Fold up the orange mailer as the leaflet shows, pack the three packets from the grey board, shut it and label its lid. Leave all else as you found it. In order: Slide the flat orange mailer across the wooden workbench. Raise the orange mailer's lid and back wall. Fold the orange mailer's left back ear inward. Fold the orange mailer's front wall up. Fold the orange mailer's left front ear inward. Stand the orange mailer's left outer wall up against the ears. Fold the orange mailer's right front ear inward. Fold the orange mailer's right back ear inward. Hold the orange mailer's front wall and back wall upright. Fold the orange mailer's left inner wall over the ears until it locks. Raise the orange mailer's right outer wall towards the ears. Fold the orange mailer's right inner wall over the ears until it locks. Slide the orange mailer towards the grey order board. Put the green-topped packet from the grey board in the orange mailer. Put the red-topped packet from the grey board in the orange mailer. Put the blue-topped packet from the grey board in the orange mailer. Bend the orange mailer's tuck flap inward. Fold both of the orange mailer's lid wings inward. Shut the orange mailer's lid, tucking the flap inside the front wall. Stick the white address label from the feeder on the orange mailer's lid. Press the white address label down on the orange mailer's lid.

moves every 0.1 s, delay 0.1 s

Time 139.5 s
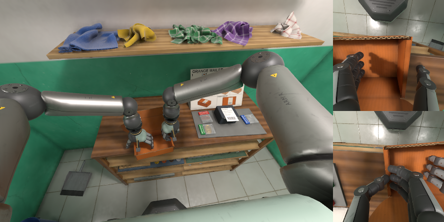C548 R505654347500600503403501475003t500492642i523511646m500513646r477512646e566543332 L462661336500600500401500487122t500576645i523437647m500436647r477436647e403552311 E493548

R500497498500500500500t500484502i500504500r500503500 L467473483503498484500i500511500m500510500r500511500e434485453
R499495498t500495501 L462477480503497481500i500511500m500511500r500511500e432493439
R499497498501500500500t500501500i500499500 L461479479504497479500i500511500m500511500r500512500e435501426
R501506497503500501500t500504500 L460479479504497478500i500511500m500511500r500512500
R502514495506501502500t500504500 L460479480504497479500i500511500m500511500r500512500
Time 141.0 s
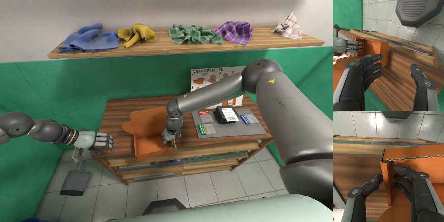C548 R506662345497599516403500477023t500479645i523520647m500519647r477520646e569548332 L429637321556582512420557482071t500565648i523477646m500476646r477477646e355550249 E493548

R501499499 L502500499t500491498
Lt500489499
Lt500489500
Lt500488500
Rt500501500i500499500m500499500 Lt500488500
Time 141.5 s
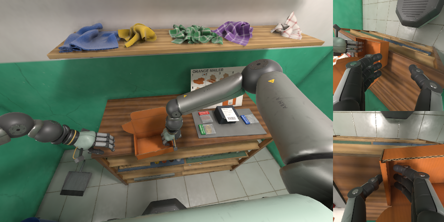C548 R506662345497599516403500477023t500479645i523520647m500519647r477520646e569548332 L429637320556582512420557482062t500556645i523477647m500477647r477477647e355550249 E493548

Rt500504500i500496500m500495500r500497500 Lt500487500
Rt500505500i500495500r500496500 Lt500487500
Ri500495500m500495500 Lt500488500
Rt500505500i500495500m500495500r500496500 Lt500488500
Rt500505500i500495500m500495500r500496501 Lt500488500
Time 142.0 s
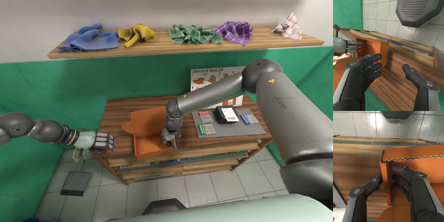C548 R506662345497599516403500477015t500482645i523516647m500515647r477517646e569548332 L429637320556582512420557482045t500540645i523477647m500477647r477477647e355550249 E493548

Rt500505500i500495500m500495500 Lt500488500
Rt500505500i500495500m500494500r500496500 Lt500487497i500507498m500507498r500507498
Rt500499500i500498500m500499500r500494500 Lt500499500i500501500m500500499r500501500
Rt500499500i500500499r500494500 Lt500499500i500499500m500499500r500499500
Ri500500499m500500499r500495500 Lt500500501
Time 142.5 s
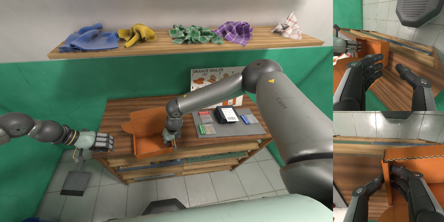C548 R506662345497599516403500477007t500486646i523511647m500510648r477511647e569548332 L429637320556582512420557482027t500525644i523480646m500480646r477480646e355550249 E493548

Rt500512496i500494498m500493498r500496498 Li500498500
Rt500525488i500487495m500486494r500490495
Rt500534479i500482492m500481491r500485491
Rt500533479i500482492m500481491r500484492
Rr500484492
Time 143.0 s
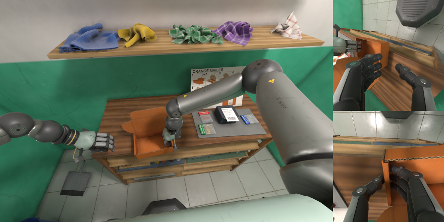C548 R506662345497599516403500477004t500487645i523509646m500509647r477509646e569548332 L429637320556582512420557482030t500525645i523477647m500477647r477477646e355550249 E493548

Rt500531480
hold
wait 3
R500499504500502500500
R498499511500505500500
R497500514501507500500e490499501
